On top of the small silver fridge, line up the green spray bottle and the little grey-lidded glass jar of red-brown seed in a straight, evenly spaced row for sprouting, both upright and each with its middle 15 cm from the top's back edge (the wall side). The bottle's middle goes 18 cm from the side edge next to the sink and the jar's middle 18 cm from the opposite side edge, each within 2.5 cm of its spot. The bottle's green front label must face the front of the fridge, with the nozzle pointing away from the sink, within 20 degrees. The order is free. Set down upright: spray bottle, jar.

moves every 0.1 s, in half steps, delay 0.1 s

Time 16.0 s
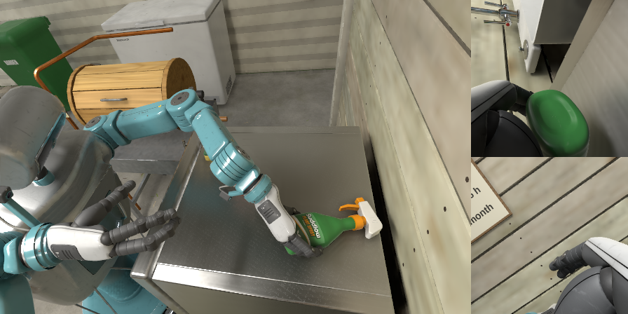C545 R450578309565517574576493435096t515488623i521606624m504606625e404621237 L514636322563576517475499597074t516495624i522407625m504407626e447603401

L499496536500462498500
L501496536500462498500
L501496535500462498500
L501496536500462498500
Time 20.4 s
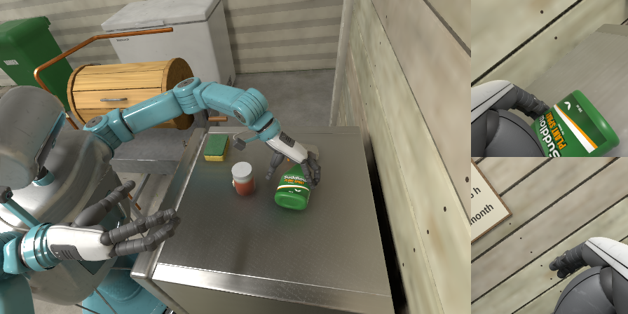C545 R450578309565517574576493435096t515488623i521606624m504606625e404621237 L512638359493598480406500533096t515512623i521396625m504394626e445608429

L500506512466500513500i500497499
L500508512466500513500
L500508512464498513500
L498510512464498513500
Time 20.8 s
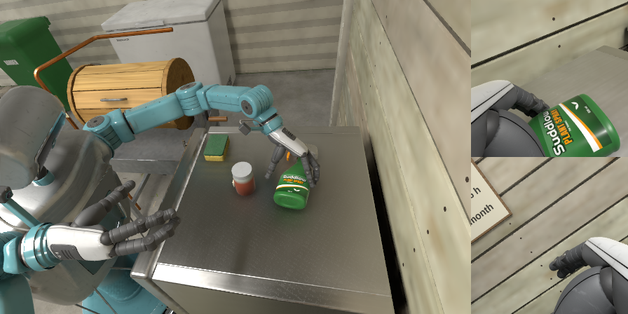C545 R450578309565517574576493435096t515488623i521606624m504606625e404621237 L512639361484588455406500533096t515512623i521394624m504393626e444615436

L498512512466500511500i500501500e488530527
L499512510468500511500m500501500
L501510508472500510500
L501508508476500509500
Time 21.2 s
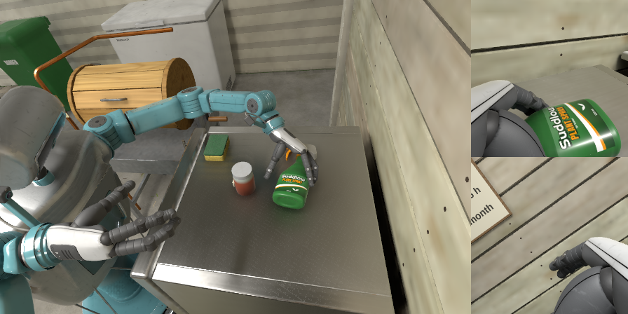C545 R450578309565517574576493435096t515488623i521606624m504606625e404621237 L511641362478573435406500533096t515512623i522394624m504393625e441622441

L499506506483500508500
L499504504487500504500i499501501
hold
hold
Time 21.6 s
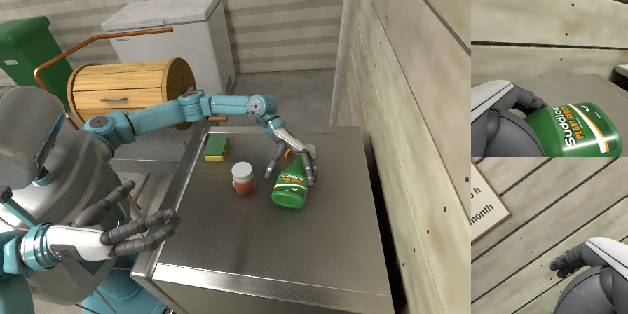C545 R450578309565517574576493435096t515488623i521606624m504606625e404621237 L511641363475563427406500533096t515512623i522393624m504394625e440627443

hold
hold
hold
L498502498i500501500
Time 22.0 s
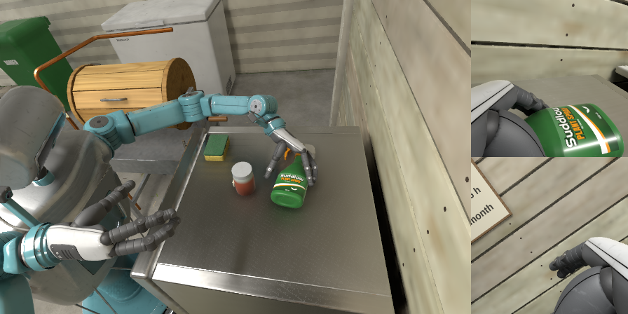C545 R450578309565517574576493435096t515488623i521606624m504606625e404621237 L511641363475563427406500533096t515512623i521394624m504394625e440628443

hold
hold
hold
L510500501500506502500t500497501i500507502m500503500
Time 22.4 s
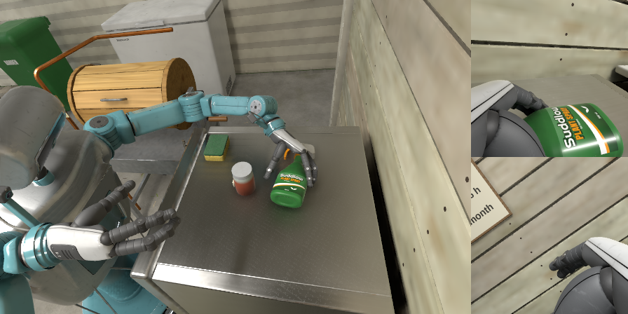C545 R450578309565517574576493435096t515488623i521606624m504606625e404621237 L511642363475563427406500533096t515512623i521395624m504394625e440628443

L518500501500510502500t500495501i500509501m500505500
Lm500505500
L504500501500502500500t500495501i500504500m500505500
Lt500494500i500504500m500505500
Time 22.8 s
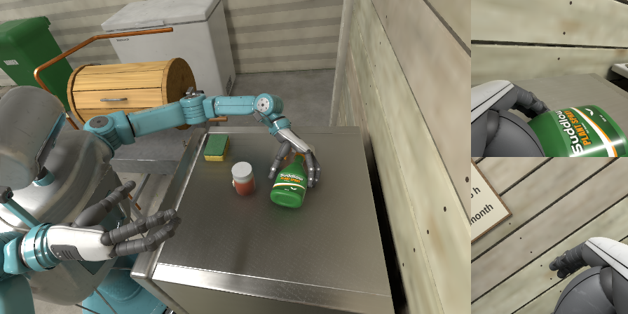C545 R450578309565517574576493435096t515488623i521606624m504606625e404621237 L513642363471563428407499537091t515507624i521404625m504398625e442628439

Lt500494500i500505500m500505500
Lt500495500m500505500
L500498500t500495500i500499500m500505500
Lt500495500m500505500
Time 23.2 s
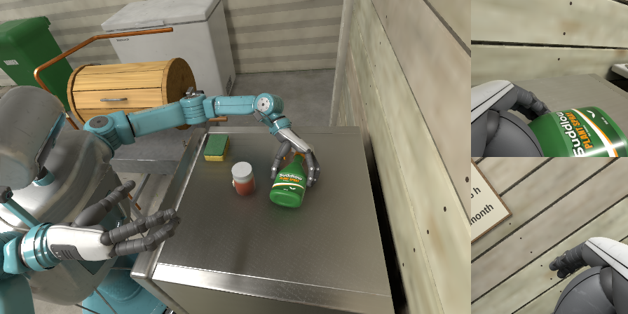C545 R450578309565517574576493435096t515488623i521606624m504606625e404621237 L513642363471563428407500537080t515501624i521408625m504404625e442627439

Lt500495500m500505500
Lt500501500m500505500
Lt500490501i500507501m500503500
Lt500479500i500514501m500506500
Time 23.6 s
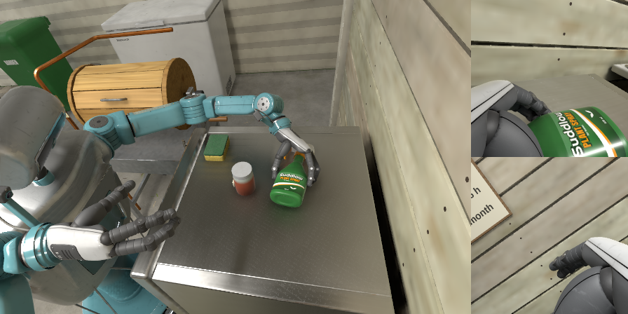C545 R450578309565517574576493435096t515488623i521606624m504606625e404621237 L513641363471563428407500537077t515499624i521406625m504408625e442627439

L498498500t501469498i500519500m500509499
L500490500
L500480500m500510499
L500464500t503471497
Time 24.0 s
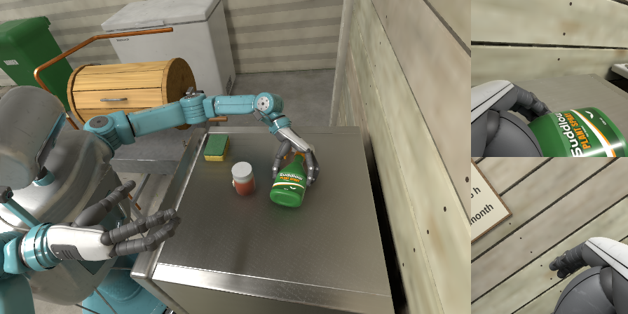C545 R450579309565517574576493435096t515488623i521606624m504606625e404621237 L513641363471563428407499537073t514496625i521408626m504408625e442627439

L498458500
L500470500
hold
hold
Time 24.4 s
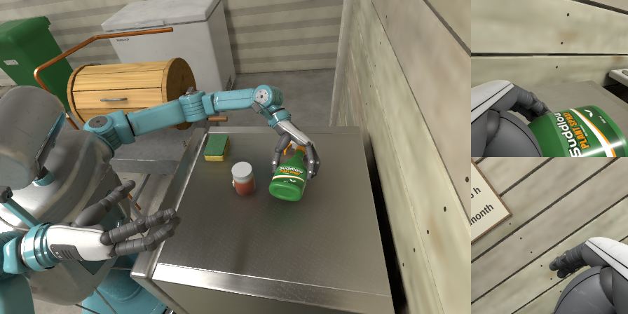C545 R450578309565517574576493435096t515488623i521606624m504606625e404621237 L513635363471563428407499537073t514496624i521408626m504408625e442624438

hold
Lt505472498i499519500m500511499
hold
L500496502
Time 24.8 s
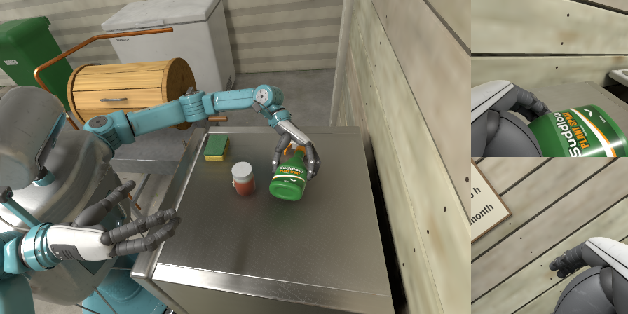C545 R450578309565517574576493435096t515488623i521606624m504606625e404621237 L513635363471563428407499537073t514496624i521408626m504408625e443624438

hold
hold
hold
L500492498503504494500
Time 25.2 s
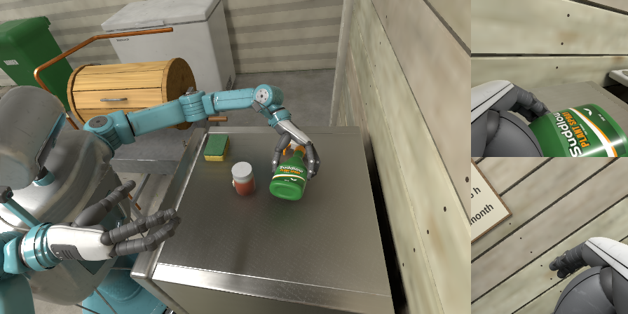C545 R450578309565517574576493435096t515488623i521606624m504606625e404621237 L513634363471563428407499537073t516496625i520408626m504408626e442624438

L501488492506506489500
L500482486511510483500
L500478484513512480500
L501474480516516476500t502471498m501510499
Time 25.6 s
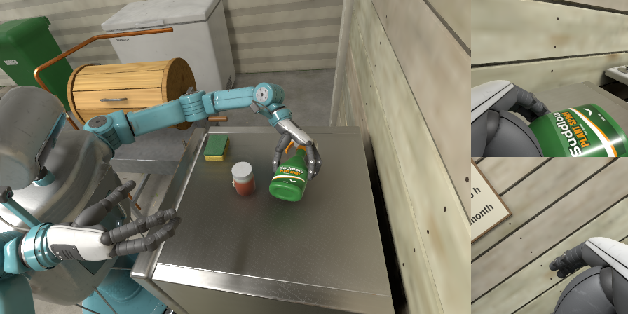C545 R450578309565517574576493435096t515488623i521606624m504606625e404621237 L514633362472568432409504541073t516496625i520408626m504408626e443623436

L499474478516518474500
L500472474517518470500
L500474476519518470500
L500474476519518470500
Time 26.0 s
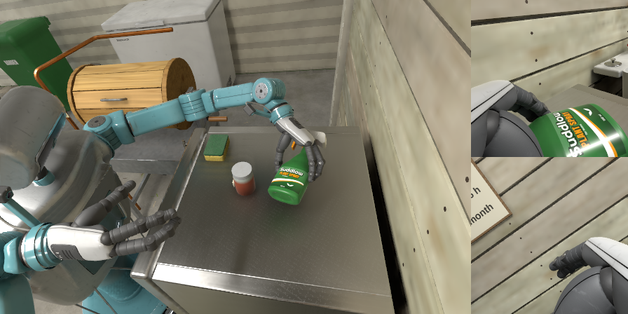C545 R450578309565517574576493435096t515488623i521606624m504606625e404621237 L514628357480581445419517555073t515496625i520408626m504408626e445618431

L500474476519518470500
L500478476519520470500
L498480473519520470500e504474476
L500482476519518470500e501476480
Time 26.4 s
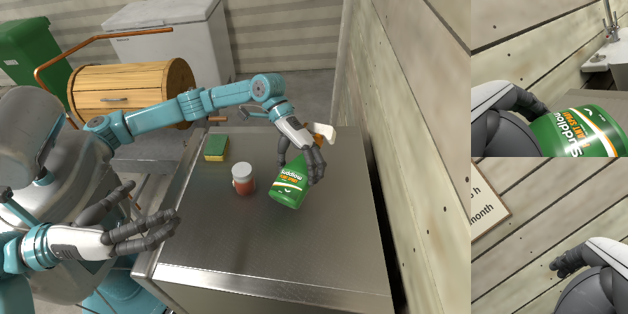C545 R450578309565517574576493435096t515488623i521606624m504606625e404621237 L515624352492591459432525569073t516496625i520408626m504408626e447614425

L498482475517518470500e503480482
L498486475517518470500
L498488475519520468500
L498490475519520470500
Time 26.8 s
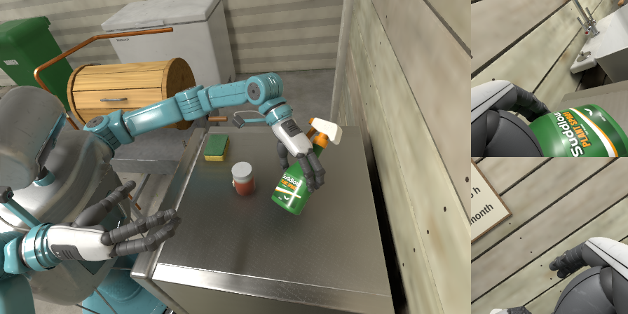C545 R451579309565517574576493435096t515488623i521606624m504606625e404621237 L515622347508596472449528581073t516497625i521408626m504409626e447610421

L498492475519518470500t500471497i500518500
L500496476517518470500
L498498475517520470500
L496498475519520470500
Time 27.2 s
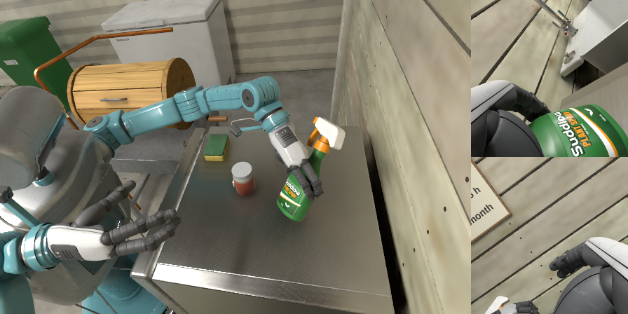C545 R450578309565517574576493435096t515488623i521606624m504606625e404621237 L516621342527595482467526591073t516496625i521408626m504409626e448608417

L497498477519518470500
L497500477517518470500
L498500475517518470500
L498502475519518470500
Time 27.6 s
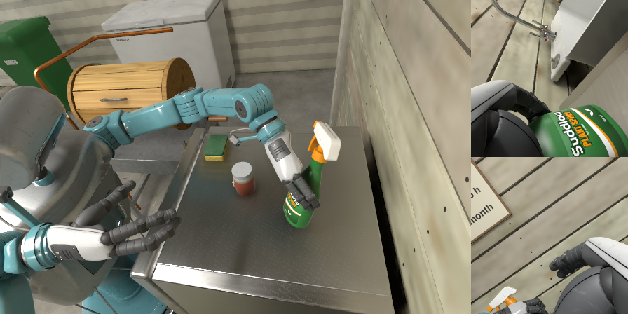C545 R450578309565517574576493435096t515488623i521606624m504606625e404621237 L516622337545589489486519597073t516496625i521408626m504408626e448608415

L497502477519518470500
L497500479516518472500
L497500479516518474500e496494497
L496502483513514478500
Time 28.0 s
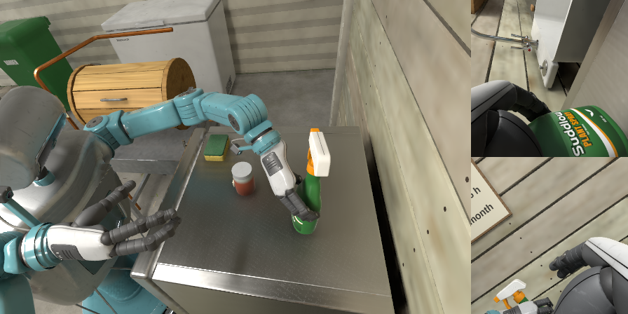C545 R450578309565517574576493435096t515488623i521606624m504606625e404621237 L516622332562578493502507600073t517496625i521408626m504408626e448608413

L498500488511512481500t498471497
L499500490508510487500
L499500492505506491500
L498498498503502494500
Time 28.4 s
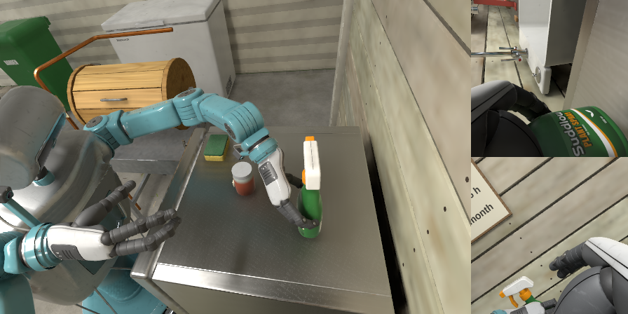C545 R450579309565517574576493435096t515488623i521606624m504606625e404621237 L517623329571571493511499599073t516496625i521408626m505408625e448607412

hold
hold
L498496500
L498498500
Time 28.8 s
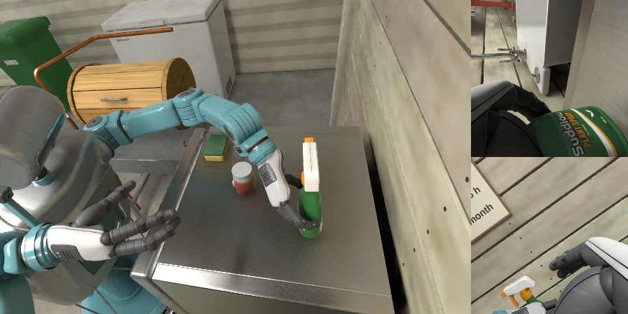C545 R450579309565517574576493435096t515488623i521606624m504606625e404621237 L517623329572569494511498599073t516496625i521408626m505408625e448607412

L498510500
L500522500498500502500
L500524500497500504500
L500520500
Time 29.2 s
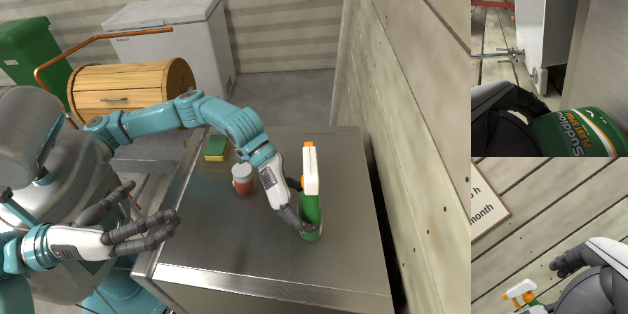C545 R450579309565517574576493435096t515488623i521606624m504606625e404621237 L517626329571570493511499599073t516496625i521408626m505408625e448609412

L498514500
L500510500500500502500
L500504500
L498500500
